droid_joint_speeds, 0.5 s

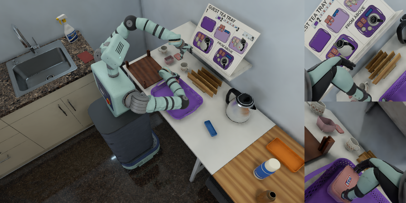R joints 64 30 -68 104 60 -104 114, 485 -16 73, 0 0 -100, 100 3 0, 62, tips 13 2 105, 17 76 105, 3 76 105. L joints 140 23 -117 75 -88 64 -122, 550 -71 352, 0 0 -100, -100 0 0, 80, tips 13 7 104, 18 -86 105, 3 -85 105. Torso joints 262. Base. Camera -168 -834 1318, 26 50 -83, 82 -56 -8

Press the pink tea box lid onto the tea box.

[-0.04, -0.04, -0.04, -0.08, -0.09, 0.06, -0.03, 0.25, 0.000, -0.009, 0.000, 0.000, 0.006, 0.000, 0.000, 0.003, 0.000, -0.01, 0.00, 0.00, -0.01, 0.00, 0.00, -0.01, 0.01, 0.000, 0.000, 0.000, 0.000, 0.000, 0.000, 0.000, 0.000, 0.000, 0.000, 0.000, 0.000, 0.000]
